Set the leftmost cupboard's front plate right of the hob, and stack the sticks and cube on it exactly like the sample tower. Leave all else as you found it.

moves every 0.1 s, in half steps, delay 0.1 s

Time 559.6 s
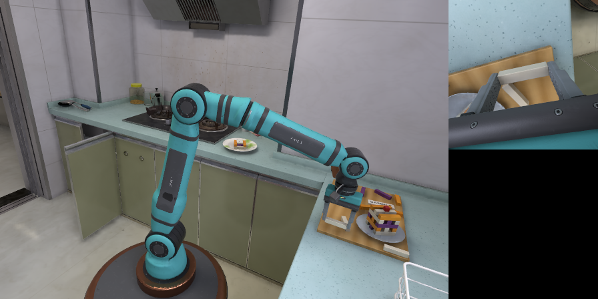C522 R601649446500600500415500552072

R471462574500478500500
R457448606500466500500
R446440633502458500500
R440444648502454500500
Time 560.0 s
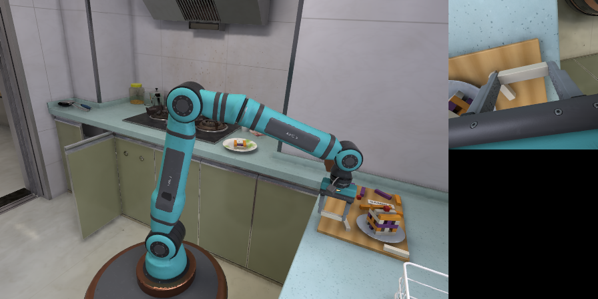C522 R597644458500600499409500542072

R438454656502450500500
R435466661502448500500
R435478665502448500500
R432486669502448500500
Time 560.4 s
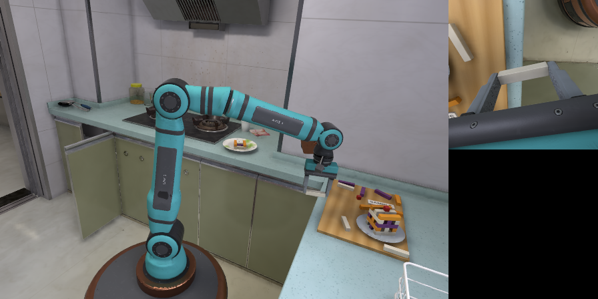C522 R589637479500600499402500519072

R432492671502446500500
R431496673502446500500
R431498673502446502500
R431498673502446502500
